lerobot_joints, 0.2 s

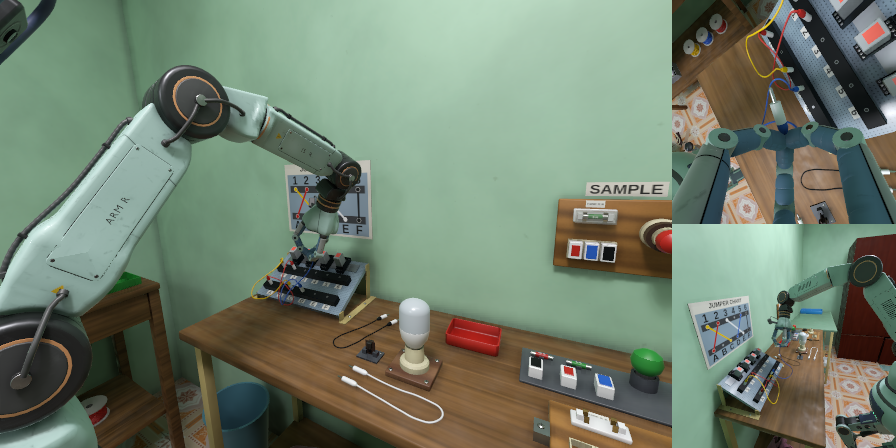R joints 12 21 82 30 75 41, 510 11 186, -1 46 -89, 45 -79 -41, 0, tips 0 -5 133, 7 4 134, -5 4 134. Torso joints 172. Base. Camera -100 -491 418, 82 55 -19, 55 -84 -5
{"j1.pos": 11.8, "j2.pos": 20.9, "j3.pos": 82.5, "j4.pos": 30.2, "j5.pos": 74.6, "j6.pos": 40.8, "grip.pos": 0, "thumb_x.pos": 0.0, "thumb_y.pos": -4.6, "thumb_z.pos": 133.1, "index_x.pos": 7.3, "index_y.pos": 4.2, "index_z.pos": 134.0, "middle_x.pos": -5.3, "middle_y.pos": 4.0, "middle_z.pos": 133.9, "t1.pos": 171.6, "forward.pos": 0.0, "left.pos": 0.0, "turn_left.pos": 0.0}

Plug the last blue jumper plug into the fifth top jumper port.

{"j1.pos": 11.4, "j2.pos": 23.2, "j3.pos": 80.4, "j4.pos": 32.3, "j5.pos": 75.2, "j6.pos": 56.5, "grip.pos": 18, "thumb_x.pos": 0.0, "thumb_y.pos": 16.1, "thumb_z.pos": 114.3, "index_x.pos": -19.6, "index_y.pos": -11.6, "index_z.pos": 103.1, "middle_x.pos": 20.5, "middle_y.pos": -12.2, "middle_z.pos": 103.1, "t1.pos": 171.6, "forward.pos": 0.0, "left.pos": 0.0, "turn_left.pos": 0.0}
